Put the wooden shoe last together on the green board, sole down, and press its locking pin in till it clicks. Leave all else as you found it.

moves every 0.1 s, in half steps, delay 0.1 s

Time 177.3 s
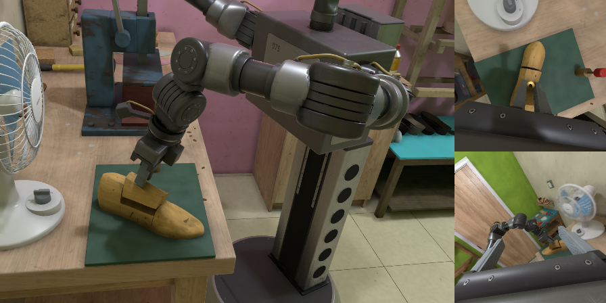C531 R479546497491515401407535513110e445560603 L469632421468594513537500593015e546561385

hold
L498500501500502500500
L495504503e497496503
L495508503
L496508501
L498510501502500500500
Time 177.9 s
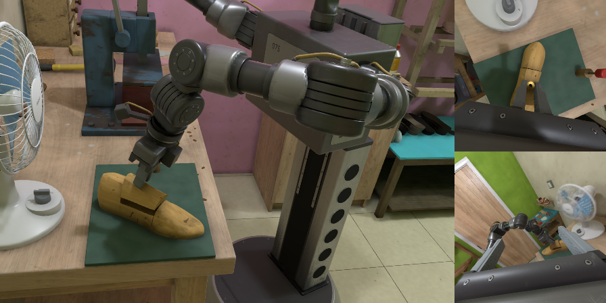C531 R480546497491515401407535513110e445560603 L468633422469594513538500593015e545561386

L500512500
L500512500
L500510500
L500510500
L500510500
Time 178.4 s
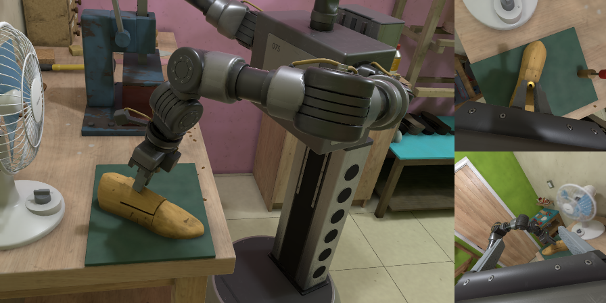C531 R480546497491515401407535513110e445560603 L468637422468594514538499593015e545563385

L502508500
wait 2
L500502500
hold
L500502500500500500513
hold
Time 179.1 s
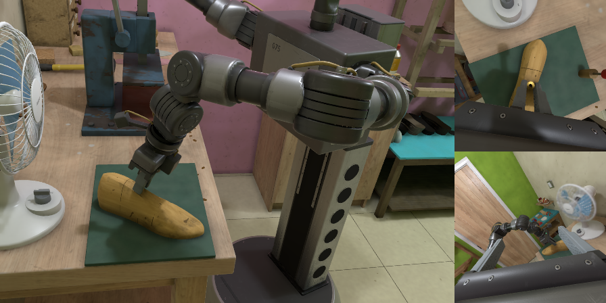C531 R480546497491515401407534513110e445560603 L468637422468594514538499593015e545564385

hold
hold
L500498500
L500490500
L500482500
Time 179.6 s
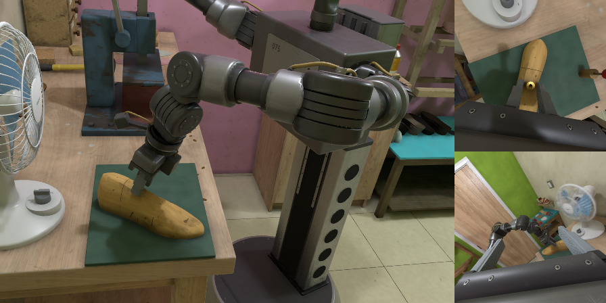C531 R480546497491515401407535513110e445560603 L468638422468594514538499593028e545564385

L500478502
L501480506
L500480518500498500500
L500480535498496500500
L501480558499492498500
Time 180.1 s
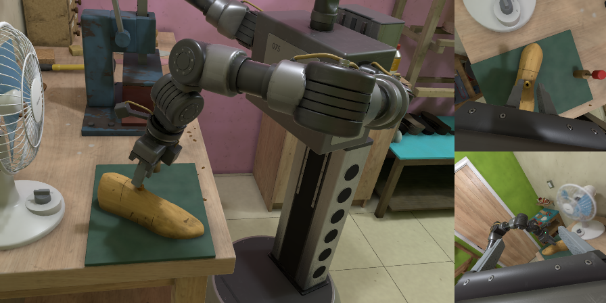C531 R480546496491515401407534513110e445560603 L468632425468594513536499593028e544560387

L502482579499490498510
L502484595500488498500
L502486603500488498500
L503488608499486498500e448472566
L503494601499488498500e449472570
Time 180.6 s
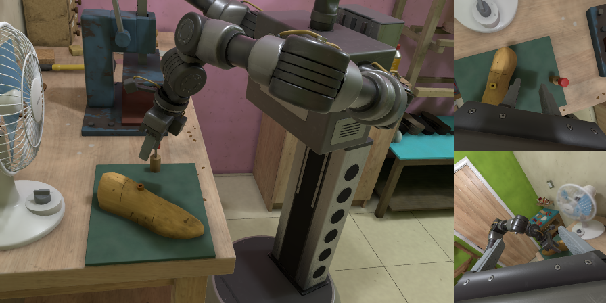C531 R480546497491515401407535513110e445560603 L469628448469595509526499596038e533555399

L502498589498490500500
L502504570500492500500
L502508546500494500500
L503512523
L502508509
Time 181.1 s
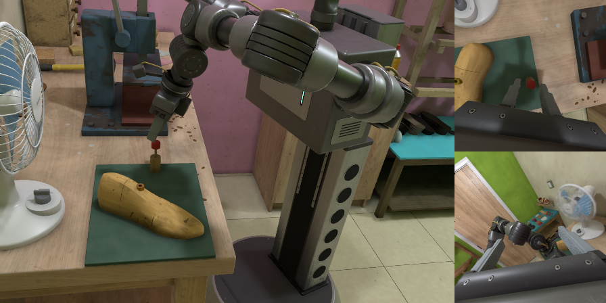C531 R480546497491515401407535513110e445560603 L469630464469595506520500598038e525553410

hold
hold
L500506500
L500514500
L500526500
L502532500
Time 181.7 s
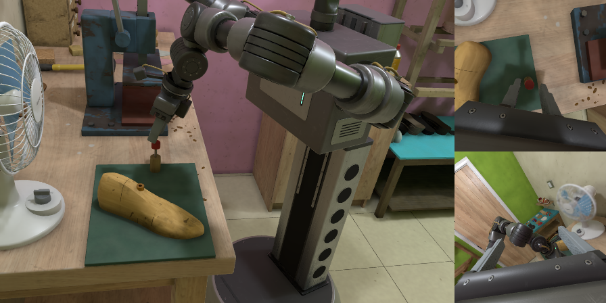C531 R480546497491515401407535513110e445560603 L469631464469595506520500598038e524554410

L502530500
L500520500
hold
L500502500
hold
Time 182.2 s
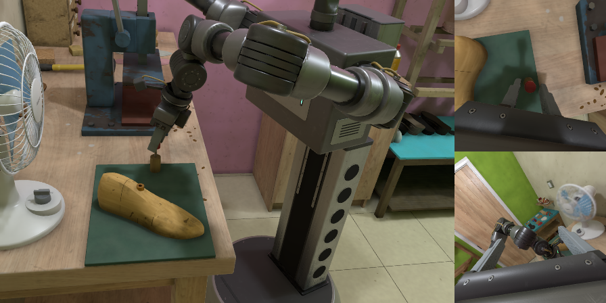C531 R480546497491515401407535513110e445560603 L469637464469595506520500598038e523558410

L500500500500500500462
hold
hold
hold
hold
hold
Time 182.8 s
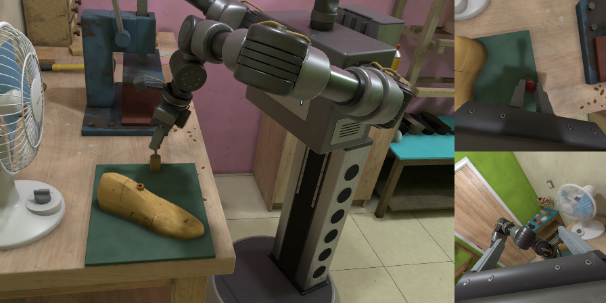C531 R480546497491515401407535513110e445560603 L469637464469595506520500598020e523558410

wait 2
L500490500
L500478500
L500464500
L502456499
L502456499
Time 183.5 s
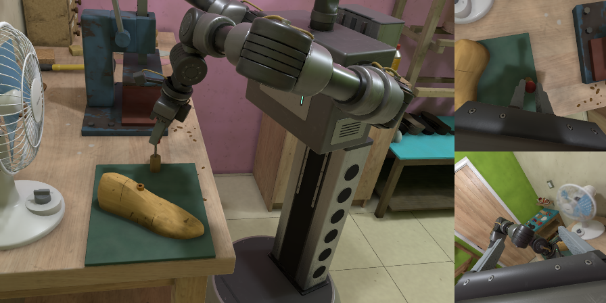C531 R480546497491515401407535513110e445560603 L469631464469595506520500598020e524554410

L500462498
L499470487
L498474473
L499476451
L498472430
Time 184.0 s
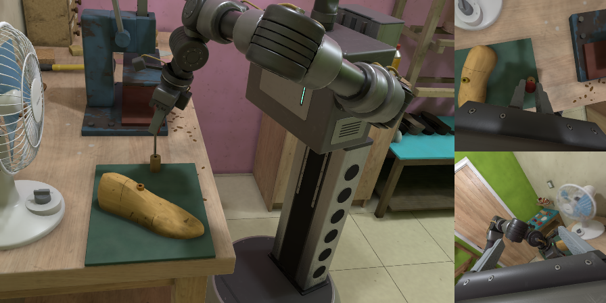C531 R479546497491515401407535513110e445560603 L469623459469595506520500598020e529550408

L497470409
L496470394
L495474390500498500500e554490455
L497478392e555476468
L497482407e545480476
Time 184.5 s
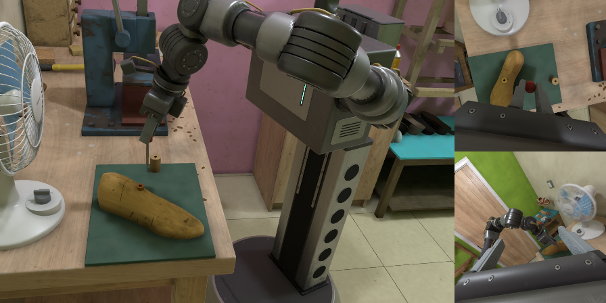C531 R480546497491515401407535513110e445560603 L468617437469595507520500598020e538549398

L497488423e532492479
L498498448
L497504469
L499506485
hold
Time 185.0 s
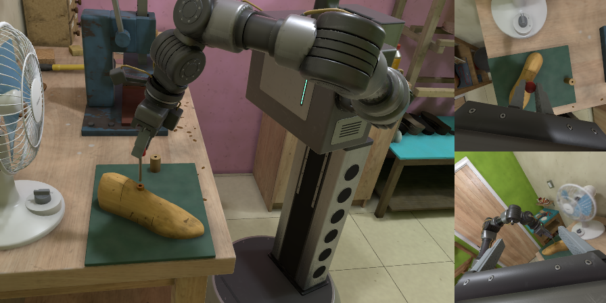C531 R480546496491515401407535513110e445560603 L467616422469595506520500598020e546547393

hold
hold
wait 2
L500504502500500502500
L500508502
L502510500
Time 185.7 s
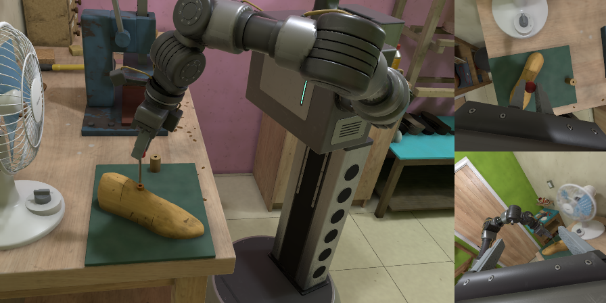C531 R480546497491515401407535513110e445560603 L467616422468595506520500598020e546548393

L500510498
L500512500
L500512500
L502510500
L502508500
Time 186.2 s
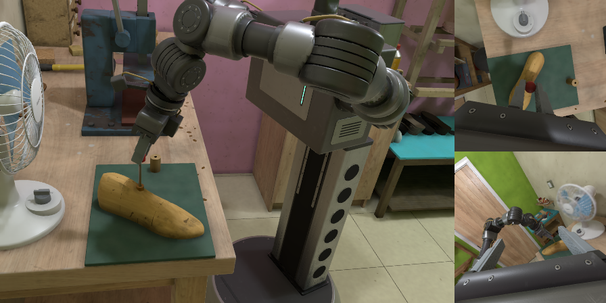C531 R480546497491515401407535513110e445560603 L467619422468595506519500598020e545549392

hold
hold
hold
L500506500
L500516500
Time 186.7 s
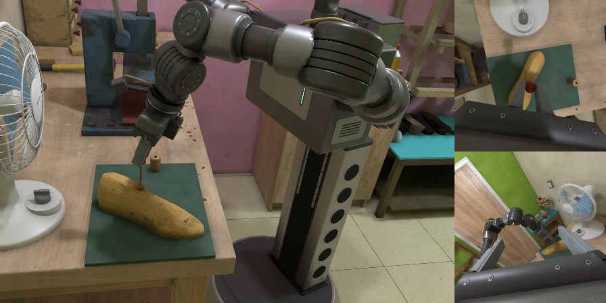C531 R480546497491515401407535513110e445560603 L468620422468595506520500598020e545550392

L500524500
L500528500
L500528500
L500530500
L500534500
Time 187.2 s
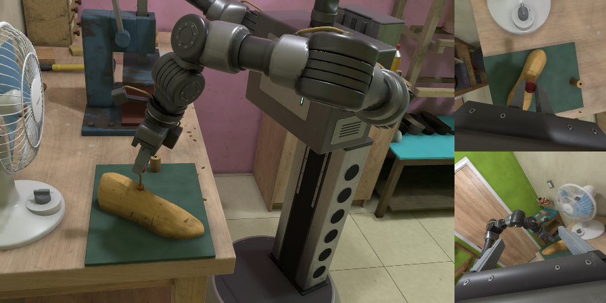C531 R480545497491515401407534513110e445559603 L467626422468594506520501598020e544553390

L500536500
L500542498
L500542498
L500536498
L502530500
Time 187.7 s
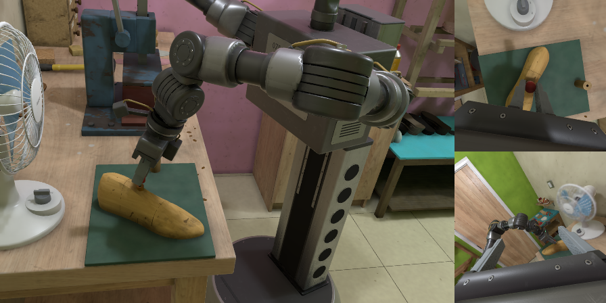C531 R480546497491515401407534513110e445560603 L467633422467594506520501598020e543558389

L502526500
L502524500
hold
hold
L500506498
L502498499
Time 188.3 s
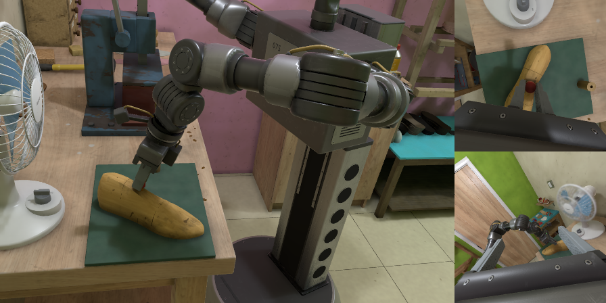C531 R480545497491515401407534513110e445560603 L467635422467594506519501598020e543559388

L502496500
hold
hold
L500496500
hold
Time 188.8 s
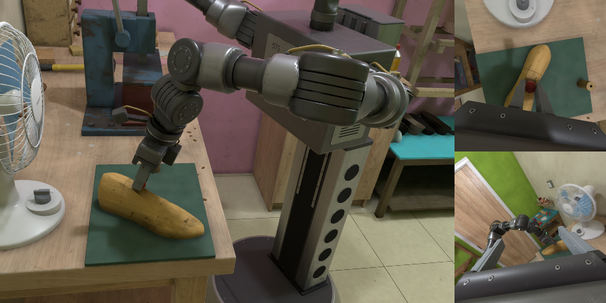C531 R480546497491515401407535513110e445560603 L467635422468595506520500598020e543559389

hold
hold
L502500500
L502502500500500502520
hold
L500502500
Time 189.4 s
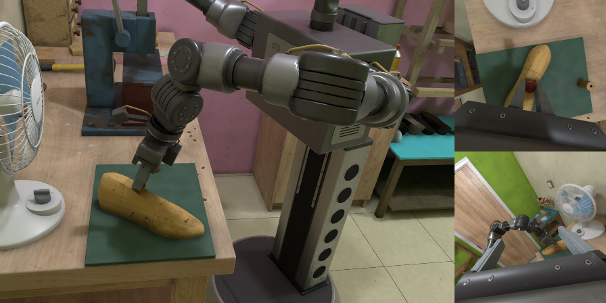C531 R480546497491515401407535513110e445559603 L467635422467594506520501598024e543559388

hold
L500500500
L500492500
L500482500500500500540
L502466500500500500540e506472510
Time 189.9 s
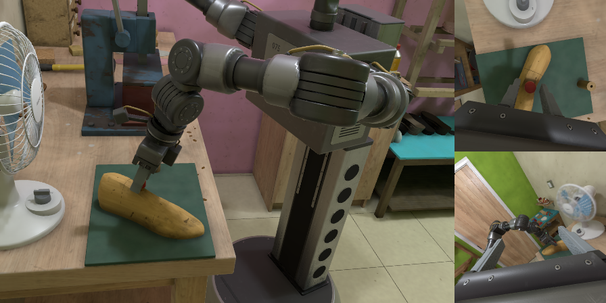C531 R480546497491515401407535513110e445560603 L467635422467594506520501598040e543559388

L506450501500500500540
L519434507500500500540
L535426510500500498527
L554432517
L567444520
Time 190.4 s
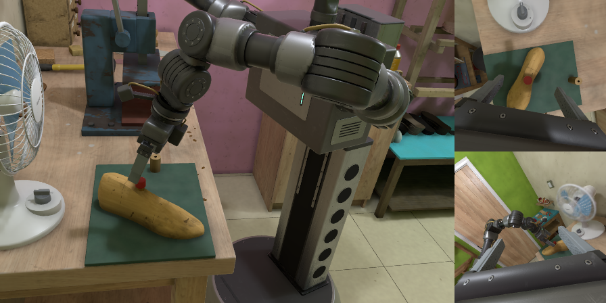C531 R479546497491515401407535513110e445560603 L472620423468594506520501598110e550548390

L567462520
L557472518
L540482512
L525488508
hold
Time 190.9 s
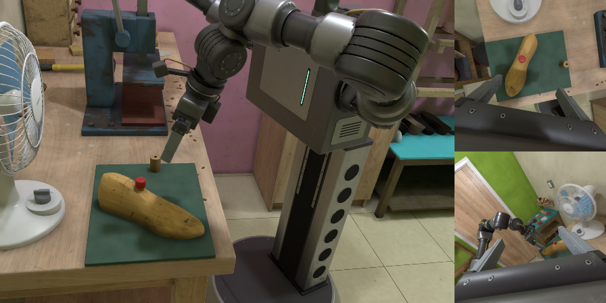C531 R480545497491515401407535513110e445560603 L486612428468594506519501598110e558544387

hold
hold
hold
hold
hold
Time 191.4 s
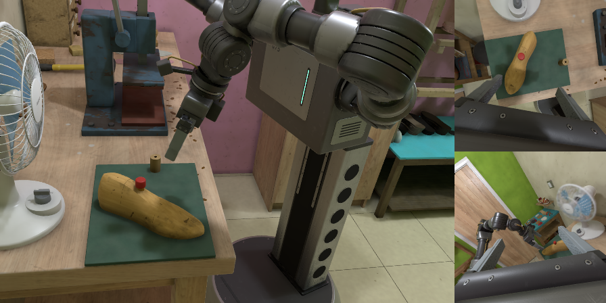C531 R480546497491515401407535513110e445560603 L486612428468595506520501598110e558544387

hold
hold
hold
hold
